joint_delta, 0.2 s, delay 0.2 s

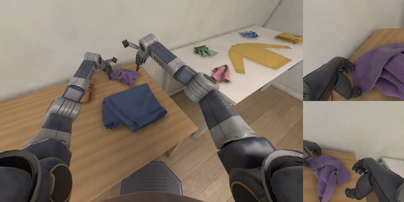R joints -8 86 -63 34 52 -60 43, 716 94 917, 3 28 -96, 100 6 5, 59, tips 15 10 124, 21 84 125, 4 84 125, -13 84 122, -28 87 110. L joints 26 72 -52 39 39 -57 19, 753 316 819, 8 -2 -100, -98 -20 -7, 59, tips 15 -9 124, 21 -83 125, 4 -84 125, -13 -83 122, -27 -85 109. Torso joints 453. Base. Head 0 52. Camera 110 1 1307, 62 0 -79, 0 -100 0

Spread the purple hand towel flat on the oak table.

R500500500500500500500501t500500500i500500500m500500500r500500500l500500500 L495503502489501505496451t502462492i500521497m500512498r500508500l500507500 B500500500 E501500
